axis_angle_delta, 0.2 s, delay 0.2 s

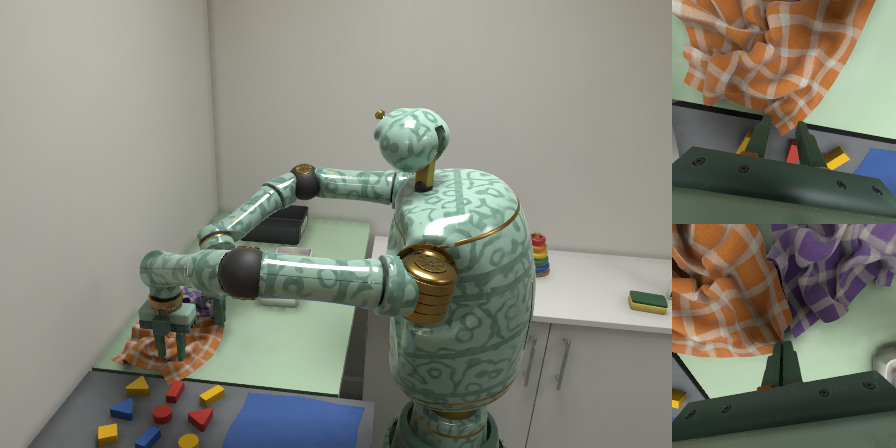R 576 -12 42, 0 -1 -100, 0 -100 1, 2. L 629 158 51, -1 0 -100, -100 0 1, 34. Base. Camera 128 1188 857, 13 -91 -40, -99 -15 3

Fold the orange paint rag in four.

right position: -1.3 -0.8 -0.2; rotation: 0.00 -0.01 -1.00 3.6; gripper: 0.0
left position: -0.7 -0.2 0.3; rotation: 0.00 0.00 1.00 16.4
base: 0.0 0.0 0.0
